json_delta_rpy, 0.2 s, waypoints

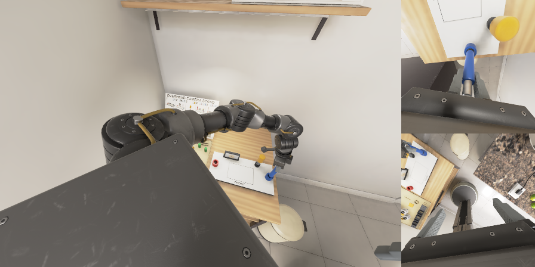R 352 -161 536, 0 0 -100, 0 -100 0, 110. L 637 127 157, 10 -24 -97, 93 37 0, 24. Base. Head 58 49. Camera 92 66 834, 35 56 -75, 85 -53 0

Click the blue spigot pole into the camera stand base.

{"right": {"position": {"x": 0.0, "y": 0.1, "z": 0.0}}, "left": {"position": {"x": -0.4, "y": 0.5, "z": -17.6}, "rotation": {"roll": 0.0, "pitch": -0.1, "yaw": 0.1}, "grip": 0.00}, "base": {"forward": -0.1, "left": 0.0, "turn_left": 0.0}, "head": {"pan": -0.1, "tilt": 0.0}}
